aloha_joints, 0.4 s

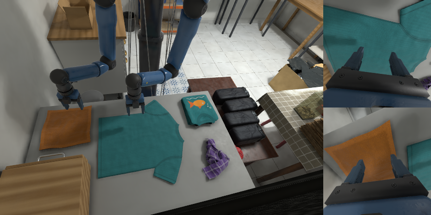R joints 29 3 113 2 -113 -34, 408 -387 105, 5 0 -100, -10 99 0, 70. L joints -40 10 107 -7 -112 53, 413 -33 120, 13 4 -99, -27 96 1, 70. Torso joints 700. Base. Camera 933 63 900, -59 5 -81, -5 99 10
[-0.704, 0.170, 1.864, -0.126, -1.958, 0.929, 0.74, 0.498, 0.055, 1.966, 0.030, -1.975, -0.590, 0.74, 0.700, 0.000, 0.000, 0.000]

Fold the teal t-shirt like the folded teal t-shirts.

[-0.746, 0.004, 2.040, -0.138, -1.982, 1.131, 0.65, 0.359, -0.011, 2.010, 0.030, -1.951, -0.509, 0.65, 0.700, 0.000, 0.000, 0.000]
